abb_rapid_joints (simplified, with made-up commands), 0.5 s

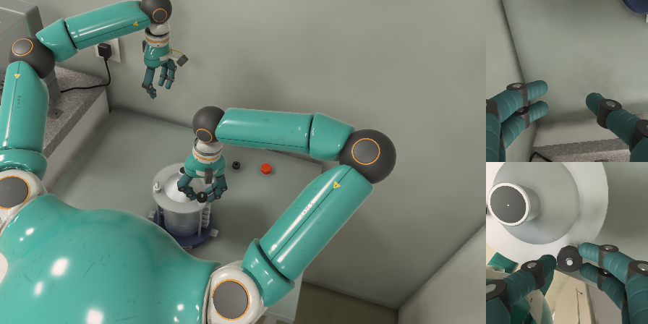R joints 155 61 -96 130 125 -71 148, 319 -55 210, 2 4 -100, 56 -83 -2, 22, tips 0 -19 145, 12 20 147, -12 20 147. L joints 129 61 -76 78 -73 105 -137, 561 186 264, 0 0 -100, -100 9 0, 37, tips 0 28 146, 12 -27 146, -12 -26 146. Torso joints 393. Base. Camera -238 -270 999, 65 15 -74, 35 -93 12
T_ROB_R: MoveAbsJ [154.6,60.5,-96.1,129.5,125.0,-70.9,147.7], v10, fine, tool0;
T_ROB_R: g_MoveTo 21.9;
T_ROB_R: Set_thumb [0.0,-19.2,145.3];
T_ROB_R: Set_index [11.5,19.6,146.8];
T_ROB_R: Set_middle [-11.5,20.0,147.1];
T_ROB_L: MoveAbsJ [128.8,61.3,-75.9,78.2,-72.6,104.6,-137.0], v10, fine, tool0;
T_ROB_L: g_MoveTo 37.1;
T_ROB_L: Set_thumb [0.0,27.6,145.5];
T_ROB_L: Set_index [11.5,-26.9,146.4];
T_ROB_L: Set_middle [-11.5,-26.3,146.3];
Set_torso [393.4];
Set_base [0.0,0.0,0.0];

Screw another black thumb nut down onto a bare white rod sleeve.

T_ROB_R: MoveAbsJ [145.9,61.0,-85.0,128.9,122.8,-78.2,91.4], v100, fine, tool0;
T_ROB_R: g_MoveTo 33.3;
T_ROB_R: Set_thumb [0.0,-25.2,145.3];
T_ROB_R: Set_index [11.5,24.6,146.8];
T_ROB_R: Set_middle [-11.5,26.0,147.1];
T_ROB_L: MoveAbsJ [128.7,61.3,-75.9,78.3,-72.6,104.6,-137.0], v10, fine, tool0;
T_ROB_L: g_MoveTo 37.2;
T_ROB_L: Set_thumb [0.0,27.1,145.6];
T_ROB_L: Set_index [11.5,-26.9,146.1];
T_ROB_L: Set_middle [-11.5,-26.7,146.2];
